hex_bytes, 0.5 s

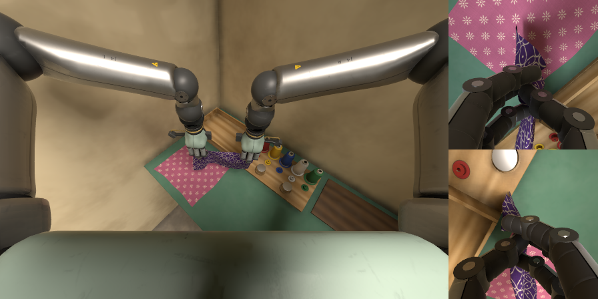R 96 516 314, -1 100 0, -11 0 -99, 0, tips 0 -4 144, 23 -11 142, 0 11 149, -23 -6 144. L -98 520 333, 0 100 0, 10 0 100, 0, tips 0 5 144, 23 8 142, 0 -10 149, -23 5 144. Base. Head 0 56. Camera 1495, 0 83 56, 100 0 0

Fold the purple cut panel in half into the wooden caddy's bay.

7FE8057FE800800800FFF8008008008008008008008008008008008007FF7FD7FD800800800FF28008008008008008008008008008008008007FA7FC7FF800800
